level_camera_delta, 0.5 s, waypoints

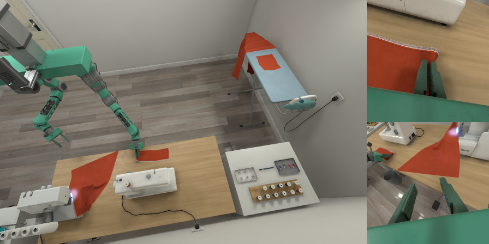R -1039 1177 442, 62 57 -54, -66 0 -75, 55. L -470 1370 371, 6 57 -82, -100 0 -7, 7. Base. Camera 1377, -3 88 47, 100 4 0

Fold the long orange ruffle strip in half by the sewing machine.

R500500500 L501464502500500500497 B500500500
